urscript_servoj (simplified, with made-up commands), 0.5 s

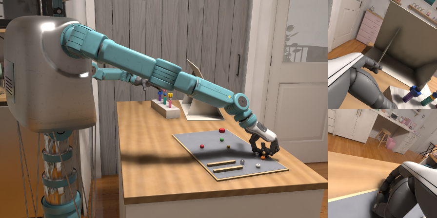R joints 66 51 -82 33 60 -39 70, 552 -650 8, 16 7 -99, 40 -92 0, 2, tips 18 34 106, 19 57 108, 7 43 67. L joints 52 14 3 35 77 -68 -6, 635 193 94, -8 -92 -37, -99 4 12, 96, tips 15 12 123, 21 -106 124, 4 -106 125. Torso joints 382. Base. Camera -360 -1256 463, 57 77 -27, 81 -59 2
right: servoj([1.1457, 0.8902, -1.4355, 0.5686, 1.0450, -0.6725, 1.2294])
right: rq_move(250)
right: set_thumb([0.018, 0.034, 0.106])
right: set_index([0.019, 0.057, 0.108])
right: set_middle([0.007, 0.043, 0.067])
left: servoj([0.9042, 0.2501, 0.0470, 0.6034, 1.3425, -1.1818, -0.1080])
left: rq_move(0)
left: set_thumb([0.015, 0.012, 0.123])
left: set_index([0.021, -0.106, 0.124])
left: set_middle([0.004, -0.106, 0.125])
set_torso([0.382])
set_base([0.000, 0.000, 0.0000])

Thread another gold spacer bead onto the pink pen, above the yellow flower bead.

right: servoj([1.2563, 1.0739, -1.4081, 0.8920, 0.9882, -0.8506, 1.2462])
right: rq_move(254)
right: set_thumb([0.018, 0.036, 0.105])
right: set_index([0.019, 0.054, 0.106])
right: set_middle([0.007, 0.043, 0.064])
left: servoj([0.9040, 0.2503, 0.0469, 0.6042, 1.3422, -1.1819, -0.1075])
set_base([0.000, 0.000, 0.0001])
